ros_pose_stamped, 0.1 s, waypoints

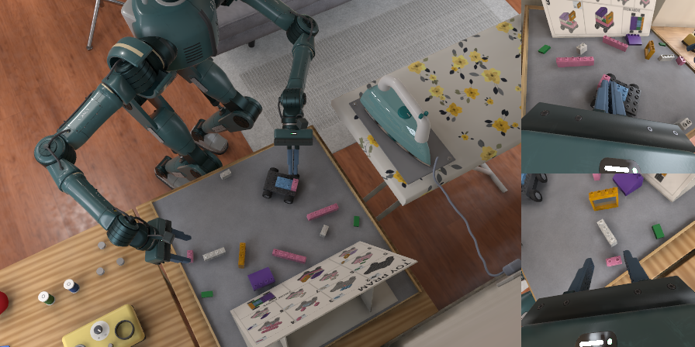R 408 -544 69, 54 34 -77, 54 -84 0, 54. L 548 -190 86, 45 -76 -47, -86 -51 0, 3. Base. Camera 779 -800 1391, -21 38 -90, 86 51 1
right_pose: {position: {x: 0.4076, y: -0.5444, z: 0.0687}, orientation: {x: -0.902, y: -0.267, z: -0.327, w: 0.094}}
right_gripper: {position: 0.0540}
left_pose: {position: {x: 0.5477, y: -0.1904, z: 0.0860}, orientation: {x: 0.746, y: -0.424, z: 0.446, w: 0.255}}
left_gripper: {position: 0.0030}
base: {forward: 0.0000, left: 0.0000, turn_left: 0.000}

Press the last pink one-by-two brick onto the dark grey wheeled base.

right_pose: {position: {x: 0.4134, y: -0.5458, z: 0.0612}, orientation: {x: -0.902, y: -0.264, z: -0.327, w: 0.094}}
left_pose: {position: {x: 0.5482, y: -0.1908, z: 0.0864}, orientation: {x: 0.746, y: -0.425, z: 0.445, w: 0.255}}
left_gripper: {position: 0.0065}
base: {forward: -0.0007, left: 0.0002, turn_left: 0.000}
